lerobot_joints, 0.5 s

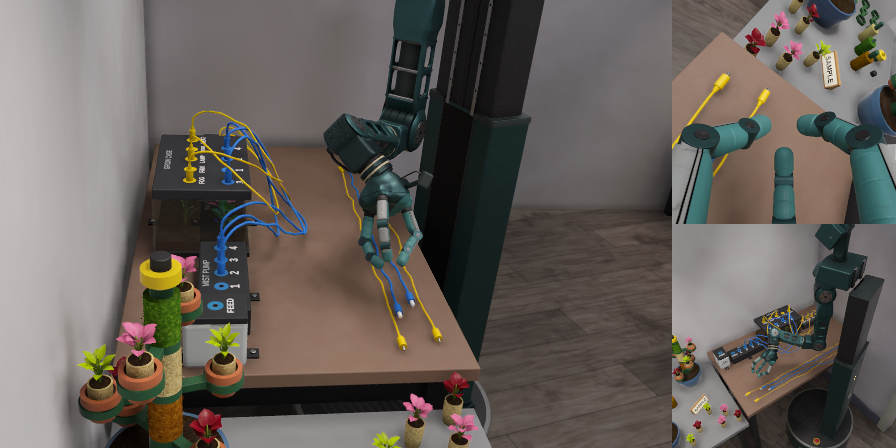R joints -32 -5 115 56 -99 41, 299 318 906, 28 70 -66, 96 -27 12, 28, tips 0 -22 152, 19 11 152, -19 11 152. Torso joints 722. Base. Camera 954 1228 1529, -46 -77 -45, -88 47 8
{"j1.pos": -31.8, "j2.pos": -5.4, "j3.pos": 114.7, "j4.pos": 55.5, "j5.pos": -99.3, "j6.pos": 41.2, "grip.pos": 19, "thumb_x.pos": 0.0, "thumb_y.pos": -22.1, "thumb_z.pos": 152.4, "index_x.pos": 19.3, "index_y.pos": 11.1, "index_z.pos": 152.3, "middle_x.pos": -19.4, "middle_y.pos": 11.2, "middle_z.pos": 152.1, "t1.pos": 721.9, "forward.pos": 0.0, "left.pos": 0.0, "turn_left.pos": 0.0}

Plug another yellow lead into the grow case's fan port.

{"j1.pos": -40.0, "j2.pos": -5.1, "j3.pos": 100.6, "j4.pos": 46.9, "j5.pos": -86.6, "j6.pos": 15.7, "grip.pos": 19, "thumb_x.pos": 0.0, "thumb_y.pos": -22.3, "thumb_z.pos": 152.5, "index_x.pos": 19.0, "index_y.pos": 10.8, "index_z.pos": 152.5, "middle_x.pos": -19.8, "middle_y.pos": 11.3, "middle_z.pos": 152.2, "t1.pos": 722.0, "forward.pos": 0.0, "left.pos": 0.0, "turn_left.pos": 0.0}
